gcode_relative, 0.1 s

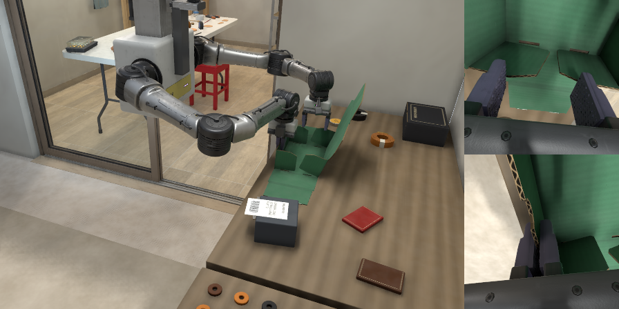R 523 -51 63, -1 1 -100, 100 2 -1, 3. L 614 108 98, 2 0 -100, -100 -1 -2, 73. Base. Camera 802 -1311 739, -30 82 -49, 93 36 3

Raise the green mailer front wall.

T1 G91 G1 X0.0 Y0.0 Z0.0 A0.0 B0.0 C0.0 S0.0
T2 G91 G1 X-4.9 Y0.6 Z-2.3 A0.0 B0.0 C0.0 S52.0
